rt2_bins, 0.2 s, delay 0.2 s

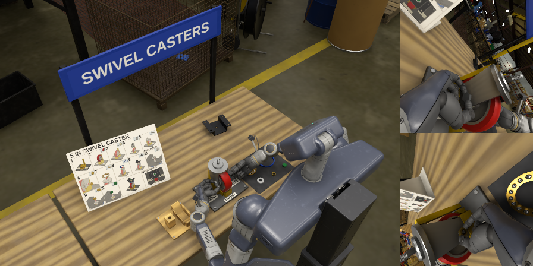R 448 -46 78, 0 100 0, 51 0 -86, 6, tips 14 32 124, 16 61 126, 6 44 71, -10 40 62, -21 39 56. L 449 31 76, 0 -100 0, -96 0 27, 6, tips 18 -31 107, 19 -61 108, 6 -45 63, -10 -43 56, -22 -42 51. Base. Camera -301 733 1472, 54 -44 -72, -63 -77 -1

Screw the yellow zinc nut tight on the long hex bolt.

0 128 128 129 129 218 129 255 128 128 128 128 128 128 128 128 127 128 128 127 127 127 127 128 128 128 128 128 128 255 128 128 128 128 128 128 128 128 128 128 128 128 128 128 128 128 128 128
